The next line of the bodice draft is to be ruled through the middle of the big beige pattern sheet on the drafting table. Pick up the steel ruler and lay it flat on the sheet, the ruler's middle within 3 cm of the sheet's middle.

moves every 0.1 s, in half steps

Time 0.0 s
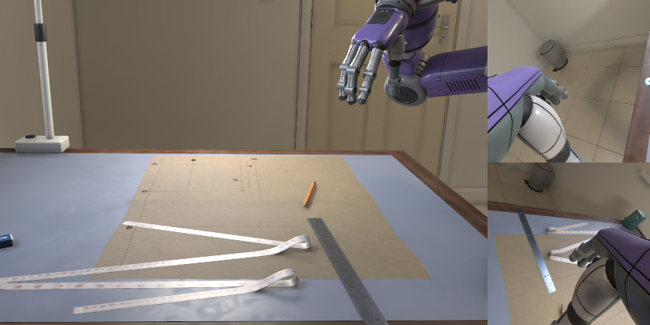C516 R559531468500600500432500426096t515488623i521606624m504606625r487607622e593533537 L598527371500600500568500573096t515512623i521394624m504394625r487393622e678494349

hold
Rm500498500
Ri498500500m500481499r500489501
Ri496500500m500456485r500458494
Ri495500500m502446462r502437467
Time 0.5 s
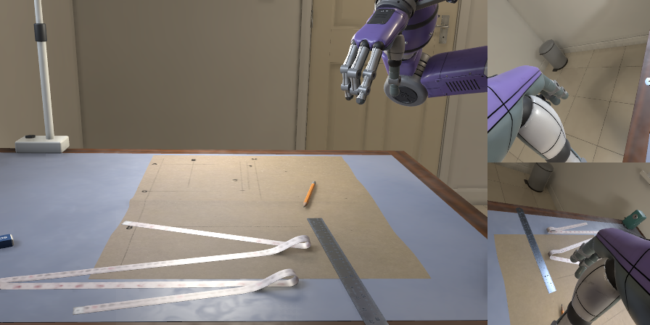C516 R559531468500600500432500426085t515488623i518605624m504570616r487574619e593533537 L598527371500600500568500573096t515512623i521394624m504394625r487393622e678494349

Rm502461457r503451448
Ri498500500m502484471r502480459
Rr501497481
Rm500499494r500499494 L500500500
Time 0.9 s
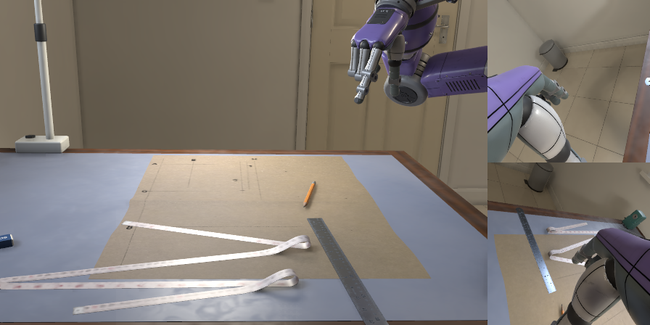C516 R559531468500600500432500426072t515488623i515605624m506543579r490539571e593533537 L598527371500600500568500573096t515512623i521394624m504394625r487393622e678494349

Ri500499500m500500495r500501495
R494506487498504501500t500506502i500494502
R487516466498512499500t500511501i500489501r500501498
R478528444495522497500t500511501i500485498
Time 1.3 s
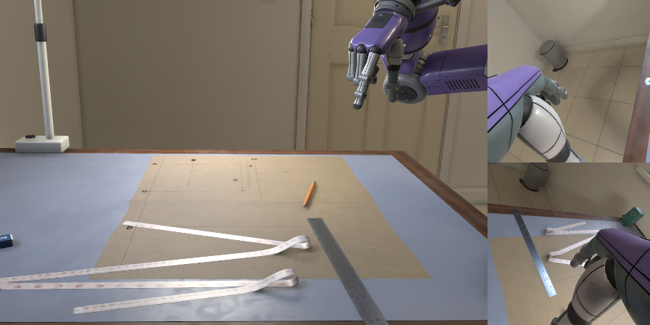C516 R557534463501600499428500430058t515496625i515595626m506543574r490540566e593532537 L598527371500600500568500574096t515512623i521394624m504394625r487393622e678494349

R473538424493528496500t500510499i500489495
R468544415491532496500t500509495i500490488
R467546412491534496500t500511489i501489485
R468550413489534497500t501511484i501489489
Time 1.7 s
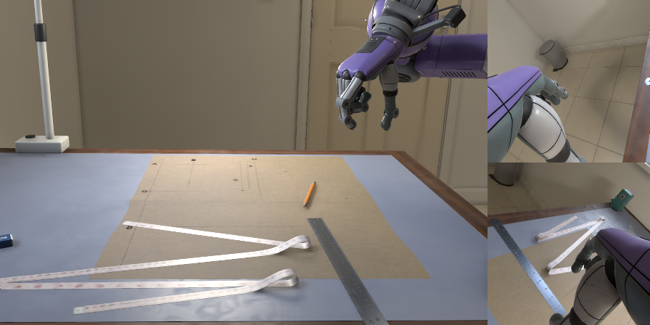C516 R551543446503600493414499449035t516510617i516578610m506543574r490540566e586522533 L598527371500600500568500574096t515512623i521394624m504394625r487393622e678494349

R468552413489534497500t501510487i501492495
R469556417489532497500t500507493i500498499
R469560417489534497500t500503497i500498499
R471564423489534497500t500503499e460444416
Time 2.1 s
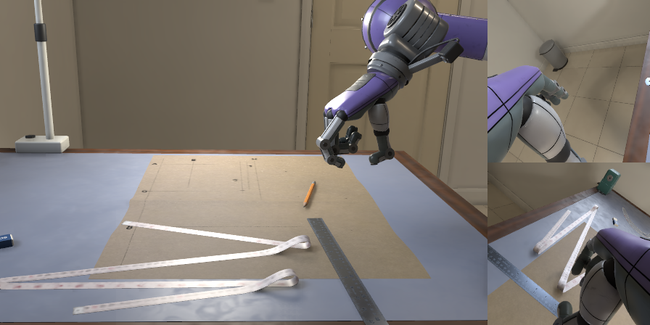C516 R544555429504599486405499470025t516519606i516573608m506543574r490540566e577506521 L598527371500600500568500574096t515512623i521394624m504394625r487393622e678494349

R472570429489534497500i501496499r500500499
R477574438491528496500t500501500i500499500r500499500
R483572455493520498500t500501500i500498500r500500499
R490562472496514499500t500505499i500496499m500500498r500500498
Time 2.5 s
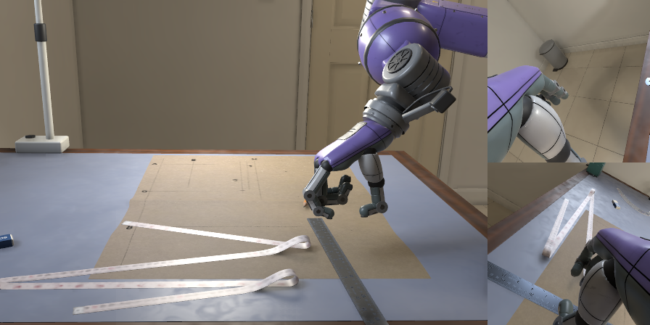C516 R539570418503598480401501488021t516521606i517570607m506543574r490540565e570500504 L598527371500600500568500574096t515512623i521394624m504394625r487393622e678494349

R494546485t500501500i500501500m501500500r500501500
R498530494m500500501r500500501
hold
R500502500
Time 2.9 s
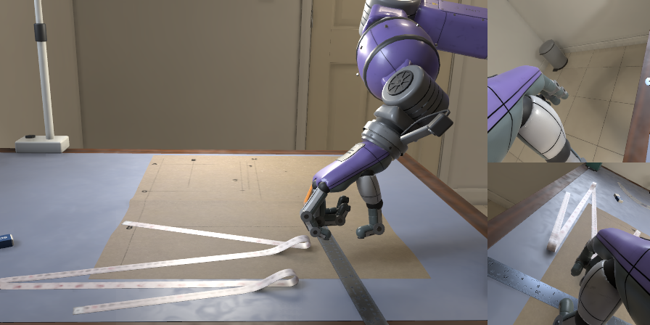C516 R539575416503598480401501489021t516522606i517572607m506543574r490540566e569501499 L598527371500600500568500573096t515512623i521394624m504394625r487393622e678494349

hold
hold
R500506500
R502518499
R502530499
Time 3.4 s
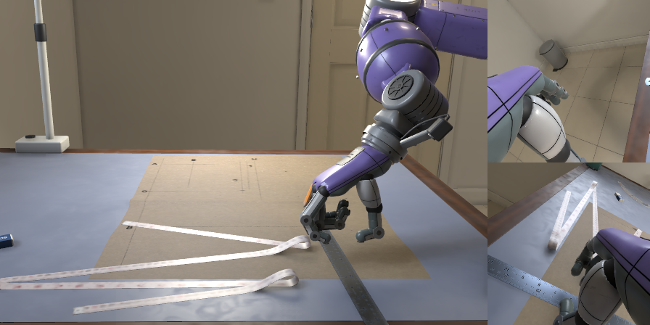C516 R539577416503598480401500489021t516522606i517572607m506543574r490540566e569501499 L598527371500600500568500573096t515512623i521394624m504394625r487393622e678494349

R502536499
R501532502
R501524502
R500514500
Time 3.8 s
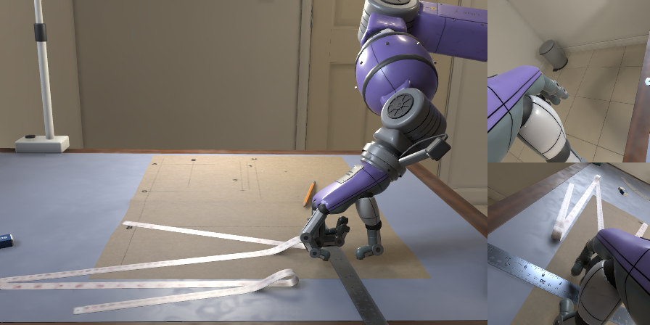C516 R539583416503598480401500489021t516522606i517572607m506543574r490540566e568503497 L598527371500600500568500573096t515512623i521394624m504394625r487393622e678494349

R500508500
R500506500
hold
R500504500
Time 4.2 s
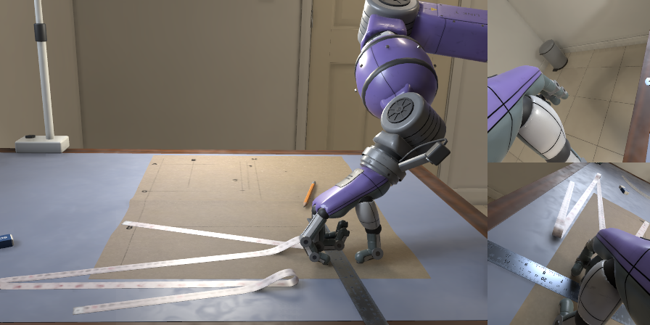C516 R539584416503598480401500489021t516522606i517572607m506543574r490540566e568503497 L598527371500600500568500573096t515512623i521394624m504394625r487393622e678494349

R500504500
R500504500
R500504500
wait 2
Rt500503501i500497501
R500502500499498498500t501504501i501495501
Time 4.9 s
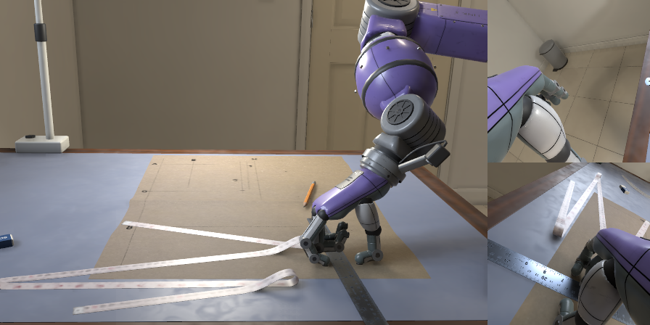C516 R539584416503598480401500489021t516522606i517571607m506543574r490540566e568503496 L598527371500600500568500573096t515512623i521394624m504394625r487393622e678494349

R500504500
Rt501504500i501495500
R502504499i500499500
hold
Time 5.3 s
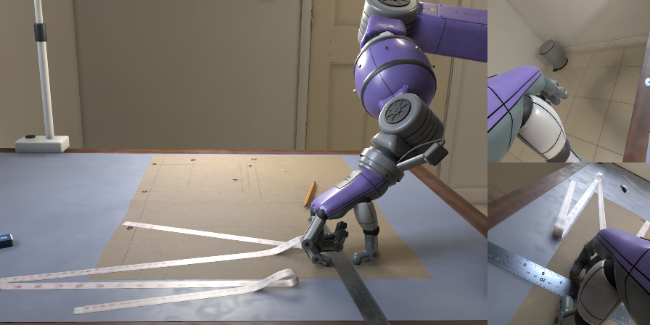C516 R539584416503598479401501489015t517526607i518568608m506543574r490540566e568503497 L598527371500600500568500573096t515512623i521394624m504394625r487393622e678494349

Rt500503500
Rt500503500
Rt500503500
Rt500503500
Rt500503500
hold
Rt500501499i500497499
Rt501505497i501493497m500500497r500500498
